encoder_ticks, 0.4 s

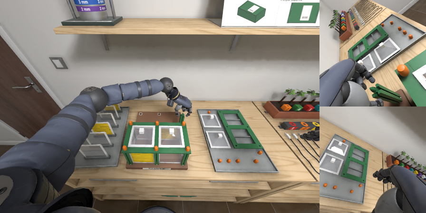R joints 44 98 -33 131 79 -65 41, 421 -370 350, 0 0 -100, 100 0 0, 96, tips 15 -12 123, 21 106 124, 4 106 125, -13 107 122, -28 104 102. L joints 77 27 -87 74 99 -51 -34, 608 41 179, 0 -1 -100, -30 95 -1, 22, tips 15 -21 124, 15 -73 126, 6 -43 73, -10 -40 63, -22 -40 58. Torso joints 837. Base. Head 18 44. Camera 129 25 693, 68 22 -70, 31 -95 0
2548,3167,1674,3543,2941,1306,2515,96,15,-12,123,21,106,124,4,106,125,-13,107,122,-28,104,102,2920,2356,1063,2886,3176,1464,1663,22,15,-21,124,15,-73,126,6,-43,73,-10,-40,63,-22,-40,58,837,0,0,2048,2254,2549

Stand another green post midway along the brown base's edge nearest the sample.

2548,3166,1675,3544,2940,1304,2517,96,15,-12,123,21,106,124,4,106,125,-13,107,122,-28,104,102,2988,2435,1070,2989,3203,1416,1709,22,15,-21,124,15,-73,126,6,-43,73,-10,-40,66,-21,-39,60,838,0,0,2048,2253,2549
